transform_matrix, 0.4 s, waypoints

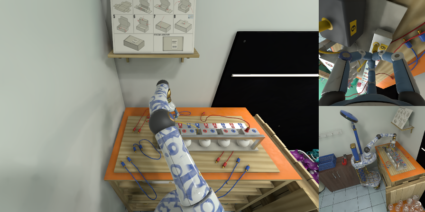R 601 71 980, -24 -24 -94, 94 -28 -17, 0, tips 0 -6 134, 4 4 135, -8 4 134. Base. Head 0 40. Camera 25 151 1603, 76 0 -64, 0 -100 0
matrix: 0.224 0.945 -0.239 0.601 0.928 -0.282 -0.244 0.071 -0.298 -0.167 -0.940 0.980; gripper: 0.000; thumb: 0.000 -0.006 0.134; index: 0.004 0.004 0.135; middle: -0.008 0.004 0.134
base: 0.000 0.000 0.000
head: 0.002 0.700

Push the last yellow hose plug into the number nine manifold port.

matrix: 0.235 0.944 -0.231 0.598 0.927 -0.289 -0.240 0.070 -0.294 -0.158 -0.943 0.965; thumb: 0.000 0.004 0.127; index: -0.007 -0.004 0.124; middle: 0.005 -0.003 0.125
head: 0.002 0.707
